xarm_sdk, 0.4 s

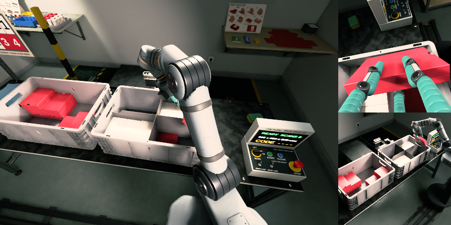R 516 164 348, 2 -59 -81, -85 -44 29, 45. Base. Head 10 49. Camera 18 181 871, 65 12 -75, 17 -98 0
arm.set_servo_cartesian([515.6, 164.5, 348.0, 160.2, -30.8, -52.5])
arm.set_gripper_position(301)
base.move(0.0, 0.0, 0.0)
head.move(10.0, 48.6)

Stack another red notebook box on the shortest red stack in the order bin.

arm.set_servo_cartesian([514.6, 165.6, 348.4, 160.0, -31.1, -52.4])
arm.set_gripper_position(91)
base.move(-2.6, 61.9, 0.0)
